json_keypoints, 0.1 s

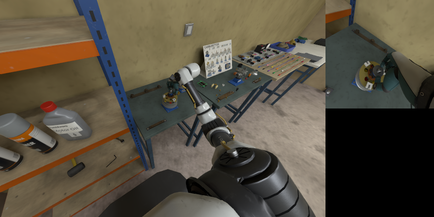R 543 -411 139, 0 10 -99, 100 0 0, 20, tips 17 23 107, 17 69 108, 6 45 65, -10 42 58, -22 42 52. Base. Head -31 46. Camera 75 -47 611, 57 -36 -73, -52 -85 1
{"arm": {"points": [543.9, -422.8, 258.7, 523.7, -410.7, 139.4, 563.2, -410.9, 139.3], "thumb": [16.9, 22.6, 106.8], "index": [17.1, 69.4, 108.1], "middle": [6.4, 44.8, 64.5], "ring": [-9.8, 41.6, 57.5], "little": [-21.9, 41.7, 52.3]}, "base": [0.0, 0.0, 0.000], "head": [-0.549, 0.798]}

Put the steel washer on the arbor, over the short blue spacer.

{"arm": {"points": [544.3, -423.0, 255.1, 532.0, -410.6, 135.8, 556.3, -410.7, 135.7], "thumb": [16.7, 24.8, 105.6], "index": [17.9, 64.6, 106.7], "ring": [-9.9, 41.0, 58.0], "little": [-21.6, 41.7, 52.2]}, "base": [-0.1, 0.1, 0.000]}
